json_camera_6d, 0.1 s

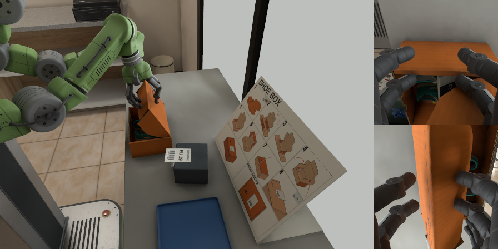R -140 -87 860, 21 74 64, -96 28 -1, 44, tips 18 -30 147, 18 30 147, -18 30 146, -18 -29 146. L -191 -98 1035, 7 90 42, 98 -14 14, 48, tips 18 32 147, 18 -32 147, -18 -32 147, -18 33 146. Base. Camera 658, -2 -78 -63
{"right": {"position": [-0.140, -0.087, 0.860], "rotation": [0.188, 0.616, -0.765, -0.960, 0.279, -0.012], "gripper": 0.044, "thumb": [0.018, -0.030, 0.147], "index": [0.018, 0.030, 0.147], "middle": [-0.018, 0.030, 0.146], "ring": [-0.018, -0.029, 0.146]}, "left": {"position": [-0.191, -0.098, 1.035], "rotation": [-0.181, -0.402, 0.897, 0.981, -0.139, 0.136], "gripper": 0.048, "thumb": [0.018, 0.032, 0.147], "index": [0.018, -0.032, 0.147], "middle": [-0.018, -0.032, 0.147], "ring": [-0.018, 0.033, 0.146]}, "base": [0.000, 0.000, 0.000]}

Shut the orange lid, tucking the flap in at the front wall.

{"right": {"position": [-0.142, -0.082, 0.863], "rotation": [0.187, 0.615, -0.766, -0.960, 0.279, -0.011], "gripper": 0.044, "thumb": [0.018, -0.030, 0.147], "index": [0.018, 0.029, 0.147], "middle": [-0.018, 0.029, 0.147], "ring": [-0.018, -0.029, 0.146]}, "left": {"position": [-0.192, -0.094, 1.038], "rotation": [-0.181, -0.408, 0.895, 0.981, -0.142, 0.133], "gripper": 0.048, "thumb": [0.018, 0.031, 0.147], "index": [0.018, -0.031, 0.147], "middle": [-0.018, -0.034, 0.148], "ring": [-0.018, 0.034, 0.147]}, "base": [0.000, 0.000, 0.000]}
